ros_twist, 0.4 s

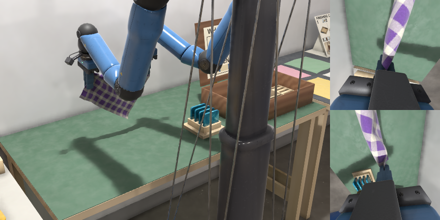R 550 -62 1077, 13 -1 -99, 99 0 13, 2. L 550 216 1078, 14 0 -99, -99 0 -14, 6. Base. Camera -880 863 1678, 74 -53 -42, -59 -81 -1

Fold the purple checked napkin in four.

right_twist: {linear: {x: 0.000, y: 0.000, z: 0.000}, angular: {x: 0.00, y: 0.00, z: 0.00}}
right_gripper: {position: 0.003}
left_twist: {linear: {x: 0.000, y: 0.000, z: 0.000}, angular: {x: 0.00, y: 0.00, z: 0.00}}
left_gripper: {position: 0.005}
cmd_vel: {linear: {x: 0.000, y: 0.000}, angular: {z: 0.000}}
